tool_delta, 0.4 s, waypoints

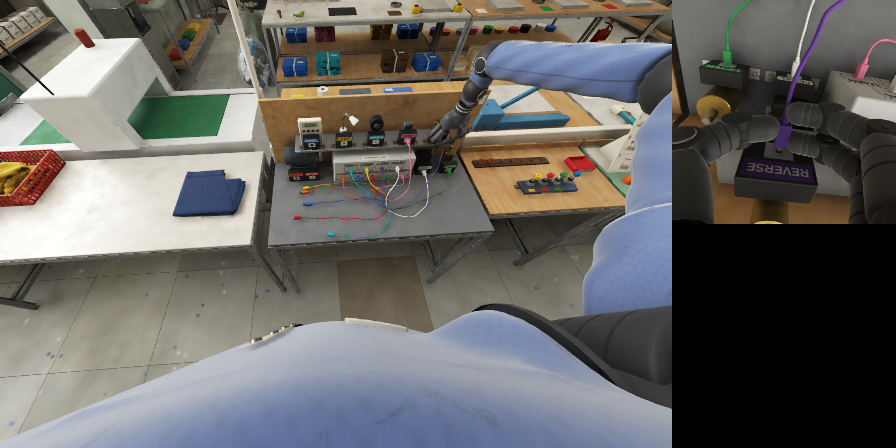R 470 679 832, -3 99 13, -98 0 -17, 6, tips 0 -16 158, 15 11 159, -15 14 160. Base. Camera 878, 0 85 52, 100 0 0

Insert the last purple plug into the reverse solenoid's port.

R494500500500500500494t500513492i500490495m500487493 B500500499
